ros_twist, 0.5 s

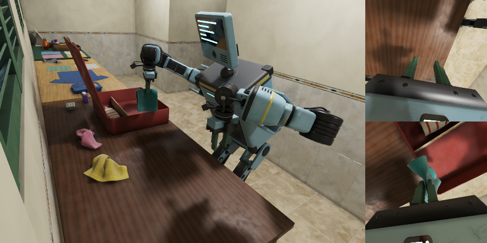R 446 -288 246, 3 -10 -99, -26 -96 9, 8. L 409 301 209, -2 1 -100, -100 2 2, 41. Base. Camera 921 802 654, -50 -74 -45, -85 53 6

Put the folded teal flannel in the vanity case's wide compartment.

right_twist: {linear: {x: -0.019, y: -0.163, z: -0.042}, angular: {x: -0.04, y: -0.09, z: -0.61}}
right_gripper: {position: 0.006}
left_twist: {linear: {x: 0.000, y: 0.000, z: 0.000}, angular: {x: 0.00, y: 0.00, z: 0.00}}
left_gripper: {position: 0.041}
cmd_vel: {linear: {x: 0.000, y: 0.000}, angular: {z: 0.000}}
